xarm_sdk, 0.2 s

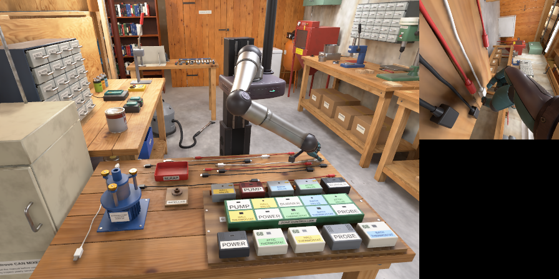R 319 289 24, 9 71 -70, -99 13 1, 13, tips 15 27 124, 15 67 125, 6 44 74, -10 40 66, -22 39 60. Base. Camera 1221 -490 670, -87 21 -45, 25 97 -1
arm.set_servo_cartesian([319.1, 289.1, 23.6, 179.2, 45.8, -98.2])
arm.set_gripper_position(119)
arm.move_thumb(15.3, 26.7, 124.4)
arm.move_index(15.3, 66.7, 125.4)
arm.move_middle(6.2, 43.5, 74.1)
arm.move_ring(-10.0, 40.2, 65.8)
arm.move_little(-21.6, 38.9, 59.7)
base.move(0.0, 0.0, 0.0)

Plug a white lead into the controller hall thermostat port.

arm.set_servo_cartesian([319.4, 288.2, 14.0, 179.3, 45.7, -98.2])
arm.move_thumb(15.3, 26.8, 124.4)
arm.move_index(14.9, 67.3, 125.8)
arm.move_middle(6.1, 43.5, 74.1)
arm.move_ring(-10.1, 40.2, 65.9)
arm.move_little(-21.3, 38.9, 59.8)
